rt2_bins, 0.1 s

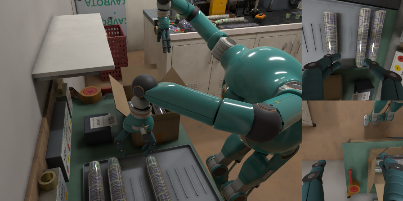R 354 -383 283, 0 -2 -100, 0 100 -2, 126, tips 0 -75 146, 12 74 147, -12 74 147. L 624 218 172, 17 0 -99, 99 0 17, 57, tips 0 37 146, 12 -36 146, -12 -36 146. Base. Camera 699 753 727, -20 -81 -56, -97 24 0

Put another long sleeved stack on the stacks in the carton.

0 128 128 128 128 128 128 0 128 128 128 128 128 128 128 128 128 138 135 113 128 126 128 140 128 128 128 128 128 128 128 128 128 128 128 128
